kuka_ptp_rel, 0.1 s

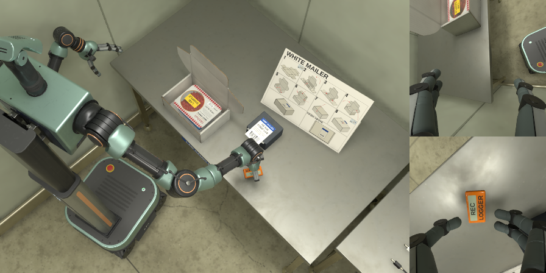R joints -5 58 68 60 -68 -63, 379 -651 851, 9 -6 -99, 72 69 2, 54, tips 0 -36 133, 12 35 135, -12 35 135. L joints -6 -2 131 27 -102 -14, 421 122 1000, 33 -47 -82, -82 29 -50, 126, tips 0 75 145, 12 -74 147, -12 -74 147. Torso joints 808. Base. Camera -233 -879 2672, 32 24 -92, 54 -84 -4

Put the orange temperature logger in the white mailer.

R: GRIP(53.9)
